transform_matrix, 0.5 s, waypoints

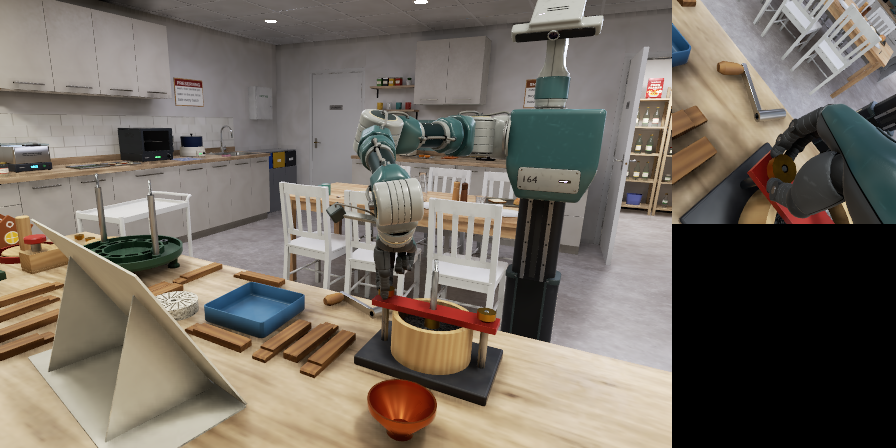R 538 -213 130, -2 -1 -100, -92 -39 2, 21, tips 14 30 124, 25 64 125, 7 68 125, -10 43 56, -22 41 51. Base. Camera 1244 93 447, -84 -49 -24, -51 86 1
matrix: 0.386 -0.922 -0.018 0.538 -0.922 -0.386 -0.012 -0.213 0.004 0.022 -1.000 0.130; gripper: 0.021; thumb: 0.014 0.030 0.124; index: 0.025 0.064 0.125; middle: 0.007 0.068 0.125; ring: -0.010 0.043 0.056; little: -0.022 0.041 0.051
base: 0.000 0.000 0.000

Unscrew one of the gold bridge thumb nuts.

matrix: 0.194 -0.981 -0.020 0.538 -0.981 -0.194 -0.008 -0.209 0.004 0.021 -1.000 0.130; gripper: 0.027; thumb: 0.014 0.027 0.124; index: 0.025 0.067 0.125; middle: 0.007 0.072 0.126; ring: -0.010 0.043 0.055; little: -0.021 0.041 0.051
